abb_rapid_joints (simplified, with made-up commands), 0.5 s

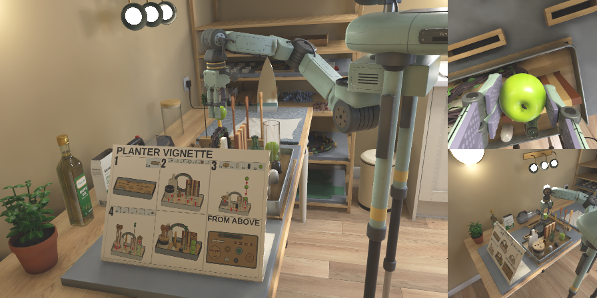R joints 39 113 -72 100 -63 102 -115, 663 132 264, 1 0 -100, 4 -100 0, 45. Torso joints 617. Base. Camera -116 1152 625, 56 -74 -37, -81 -58 -7
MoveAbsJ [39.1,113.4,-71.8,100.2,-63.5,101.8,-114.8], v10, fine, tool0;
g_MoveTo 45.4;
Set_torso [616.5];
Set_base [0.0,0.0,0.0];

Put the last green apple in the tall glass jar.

MoveAbsJ [47.7,112.2,-67.0,109.3,-60.7,102.3,-112.3], v150, fine, tool0;
g_MoveTo 35.2;
Set_base [0.0,0.1,0.0];
